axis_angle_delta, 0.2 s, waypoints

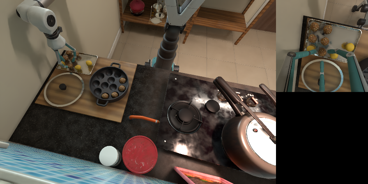R 420 -636 72, 0 -7 -100, 38 92 -7, 46, tips 0 -30 200, 25 15 200, -25 15 199. Base. Camera 909 -160 759, -46 -4 -89, -13 99 2

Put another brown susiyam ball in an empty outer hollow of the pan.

position: 0.0 -0.2 0.0; rotation: 1.00 0.00 0.04 1.1; thumb: 0.0 0.0 0.0; index: 0.0 0.0 0.0; middle: 0.0 0.0 0.0
base: 0.0 0.0 0.0
